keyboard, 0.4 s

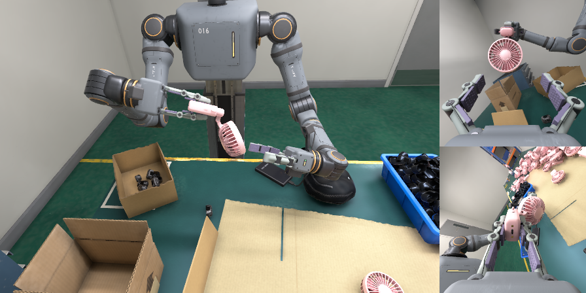R -59 282 499, 97 25 -6, -25 83 -51, 23. L 73 404 480, -95 -32 -6, -20 44 88, 106. Camera 660, -3 62 78, 100 5 0

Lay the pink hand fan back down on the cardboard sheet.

R> a1 x9 L> a41 r33 s4 k2 e5 j4
